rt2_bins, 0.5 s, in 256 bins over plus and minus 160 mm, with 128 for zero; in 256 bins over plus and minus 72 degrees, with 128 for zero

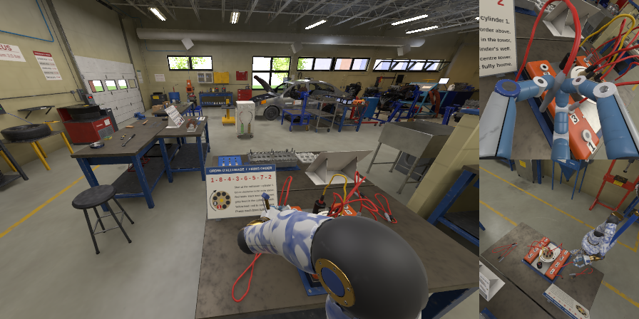R 549 120 265, 87 -40 -29, -42 -91 -2, 5, tips 0 -15 145, 6 7 142, -4 7 141. Base. Camera 28 174 752, 86 22 -46, 25 -97 0

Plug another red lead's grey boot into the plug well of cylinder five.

0 132 95 75 122 120 106 244 128 128 128 128 128 128 128 128 128 128 128 128
